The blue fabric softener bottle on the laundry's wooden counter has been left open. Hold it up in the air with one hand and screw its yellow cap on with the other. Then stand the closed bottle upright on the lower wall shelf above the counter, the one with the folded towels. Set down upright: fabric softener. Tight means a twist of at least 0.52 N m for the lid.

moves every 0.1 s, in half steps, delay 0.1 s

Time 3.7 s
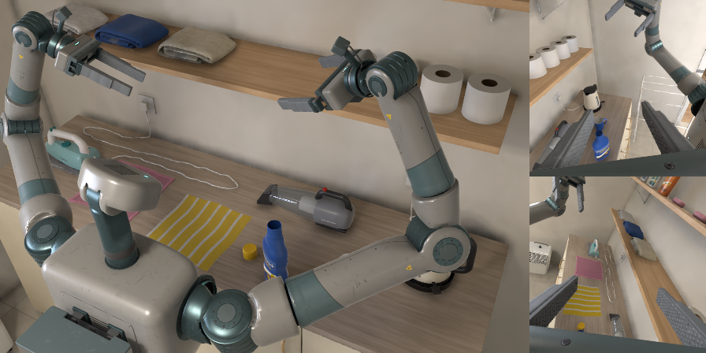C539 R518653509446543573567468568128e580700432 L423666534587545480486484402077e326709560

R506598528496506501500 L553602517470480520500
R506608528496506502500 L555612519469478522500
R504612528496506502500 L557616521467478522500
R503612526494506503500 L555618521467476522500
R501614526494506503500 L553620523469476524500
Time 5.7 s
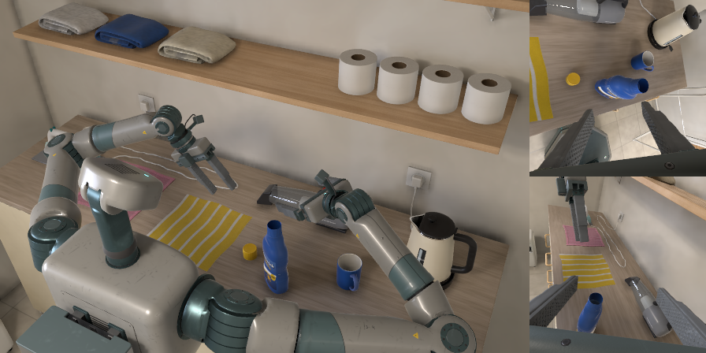C539 R517752529458548577582485555128e584750408 L464771558550586488577449461077e349739570

R484614502495508507500 L528626533494470529500
R484616500495508507500e486552486 L527626535494470529500e571532507
R482616500495508507500e486552488 L525626537496470531500
R482616498495508507500 L521626538498470531500
R481616496495508507500 L519626538500470532500
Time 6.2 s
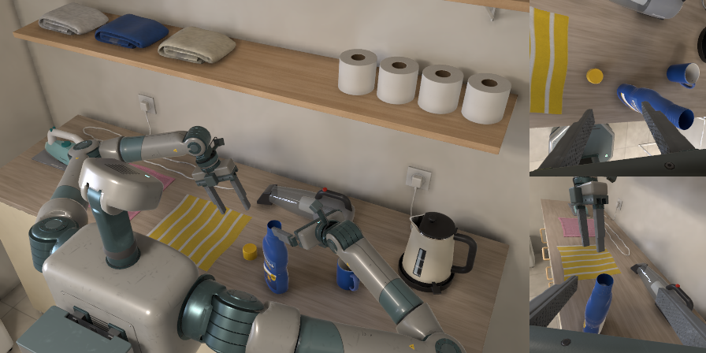C539 R514777529459549577586491551128e581761404 L470798566532594492593467482077e365746571

R479614495495508507500 L517626540502470532500
R479612493495508507500 L516624542504470534500
R479606493495508507500 L513618541504472534500
R481594492495508507500 L511604539506474531500
R485574492 L506582531507480525500
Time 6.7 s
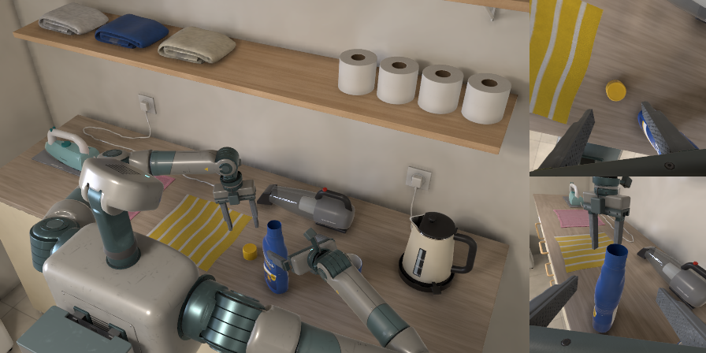C539 R510801528461550578589498546128e575775401 L474825575509600497600491502077e383754570

R487552494499504504500e485528496 L503560524507486519500
R489530495498502502500 L500534514506492511500
L499516506
R496502499
hold
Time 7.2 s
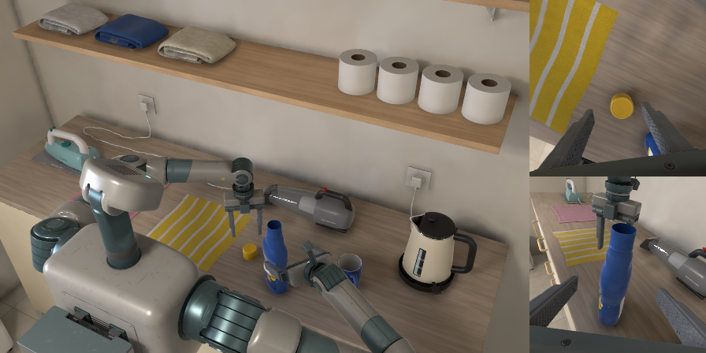C539 R508808527462550578590500544128e573778400 L475833579500600500600500509077e391757568

hold
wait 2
R496498499 L496496499
R496496499
hold
hold
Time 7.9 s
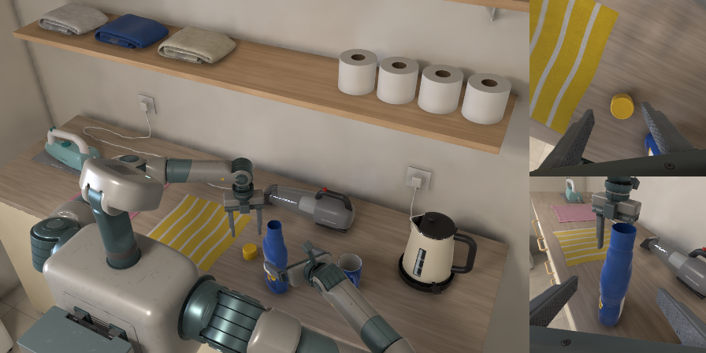C539 R508808527462550578590500544128e573778400 L475833579500600500600500509077e391757568

hold
R493508507500502500474 L498506498
R488520516 L499514496
R480536529500504500500 L501526490
R473548540500508500500 L504534487
R468560549500510500500 L508546481498498498500
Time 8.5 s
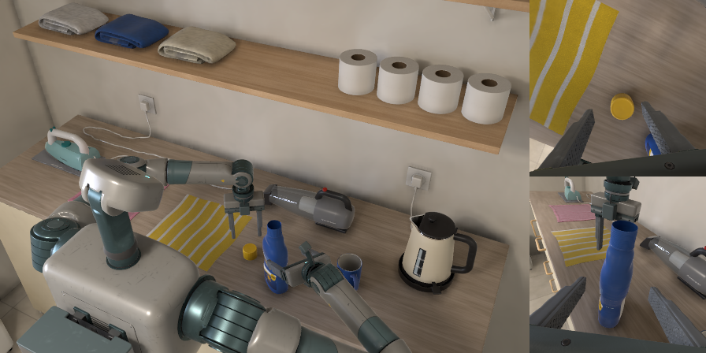C539 R507812531463550578590500543102e570785403 L475836578500600501600500509077e391759567

R465568553500512500500 L509554479
R465574557 L506558485
R469574558500506500500e448562551 L503558492
R475566556e458544550 L498552496
R478556549e465534545 L498544498
